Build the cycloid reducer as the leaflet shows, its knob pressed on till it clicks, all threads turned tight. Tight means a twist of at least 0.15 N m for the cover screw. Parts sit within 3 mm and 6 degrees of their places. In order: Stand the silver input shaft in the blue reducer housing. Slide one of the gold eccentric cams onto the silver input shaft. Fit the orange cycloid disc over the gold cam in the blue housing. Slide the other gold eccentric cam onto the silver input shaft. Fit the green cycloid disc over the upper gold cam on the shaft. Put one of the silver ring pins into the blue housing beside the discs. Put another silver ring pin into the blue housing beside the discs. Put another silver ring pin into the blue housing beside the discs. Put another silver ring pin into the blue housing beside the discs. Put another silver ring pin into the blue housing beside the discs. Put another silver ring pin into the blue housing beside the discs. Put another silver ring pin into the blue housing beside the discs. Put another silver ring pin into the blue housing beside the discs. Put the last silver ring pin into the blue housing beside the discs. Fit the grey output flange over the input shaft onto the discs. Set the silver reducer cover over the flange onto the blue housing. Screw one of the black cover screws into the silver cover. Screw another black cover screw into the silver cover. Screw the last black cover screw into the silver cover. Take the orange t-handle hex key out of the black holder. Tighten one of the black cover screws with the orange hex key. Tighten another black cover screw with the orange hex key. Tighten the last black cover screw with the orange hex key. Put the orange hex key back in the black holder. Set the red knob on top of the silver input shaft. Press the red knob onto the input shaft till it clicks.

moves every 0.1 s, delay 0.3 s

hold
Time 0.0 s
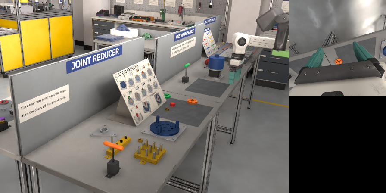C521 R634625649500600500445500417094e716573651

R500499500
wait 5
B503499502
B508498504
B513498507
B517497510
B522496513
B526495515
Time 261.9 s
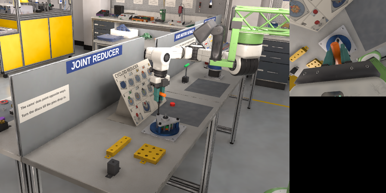C521 R526641605500600500578500563021e579590668

R501499500500499500500
R501497500500496500500
R501492500500496500500
R500488500500497500500
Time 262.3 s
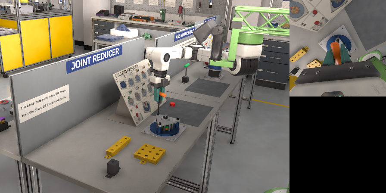C521 R526641605500600500578500562021e579590668

R500489500500494500500
R501492500500488500500
R503492498500476500500
R506489497500465500500
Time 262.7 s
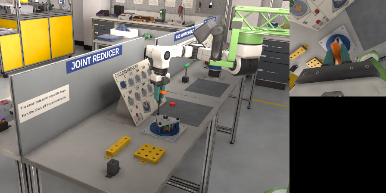C521 R526638605500600500575500566021e579589668

R510487494500457500500
R515487492500453500500
R519489490500451500500
R521491489500450500500
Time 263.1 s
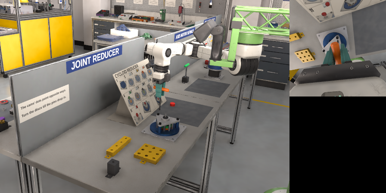C521 R528634604500600500544500590021e579586668

R523493487500450499500
R524494487500450499500
R524496487500450500500e501490501
R524499488500450500500
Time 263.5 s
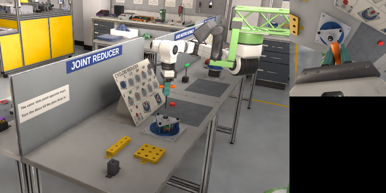C521 R536630600500600500475500597021e579583669

R522502488500450499500
R519504489500451499500
R515506492500454499500
R512507495500458500500
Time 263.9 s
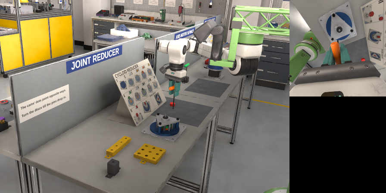C521 R545629594500600501418500557021e579580669

R507508497499465500500
R504507498499473500500
R501506499500483499500
R501506499500491500500e499508499
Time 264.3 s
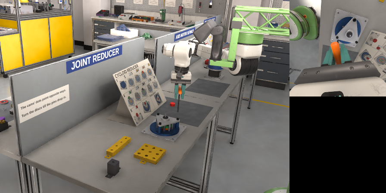C521 R551632591500600501400500496021e578583668

R500504500500496500500
hold
hold
hold
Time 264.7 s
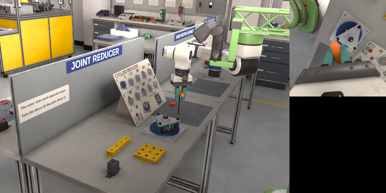C521 R552635590500600500403500474021e578587668

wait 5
R500507500
R500513499500501500500
R500514499500503500500
R500509500500505500500
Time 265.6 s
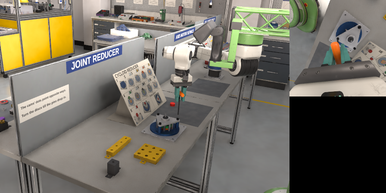C521 R552635591501600500403501474021e578587668

R500505500500510500500
R500503500500516501500
R499502500500521500500
R499502500500524500500
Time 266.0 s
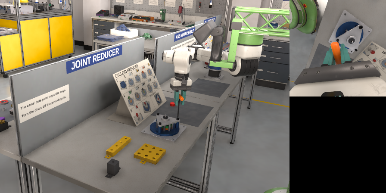C521 R552640590501600500403501478021e578590668

R499502500500532500500
R499502501500540500500e501505499
R499501501500548500500
R499501501500553500500
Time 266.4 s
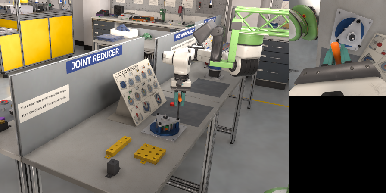C521 R551641590501600500400501506021e578591668

R499501502500555500500
R499501502500556500500e502486502
R500501502501556500500
R500500502501555500500
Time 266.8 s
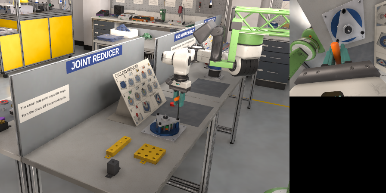C521 R551641591500600500424500565021e578592668

R500500502500552500500
R501500502500549500500
R501500502500541500500
R501500501500533500500
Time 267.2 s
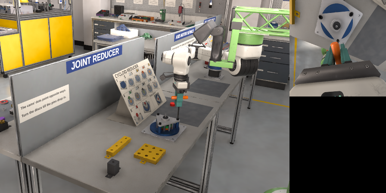C521 R550641592500600500493500600021e579588668

R501500501500523499500
R501500501500515499500e500503499
R501500500500508500500
hold
